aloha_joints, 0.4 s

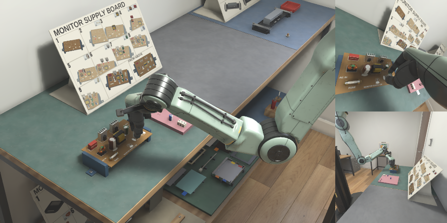R joints -3 13 108 -38 -101 55, 589 -97 77, 1 -6 -100, 39 -92 6, 2, tips 20 41 148, 21 71 150, 9 54 76, -13 51 67. Torso joints 634. Camera 479 887 876, 2 -81 -59, -100 -6 6
[-0.048, 0.221, 1.878, -0.668, -1.766, 0.961, 0.02, 0.020, 0.041, 0.148, 0.021, 0.071, 0.150, 0.009, 0.054, 0.076, -0.013, 0.051, 0.067, 0.634]

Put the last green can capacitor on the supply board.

[-0.045, 0.217, 1.872, -0.666, -1.757, 0.967, 0.00, 0.021, 0.049, 0.146, 0.022, 0.063, 0.148, 0.008, 0.054, 0.076, -0.013, 0.051, 0.067, 0.634]
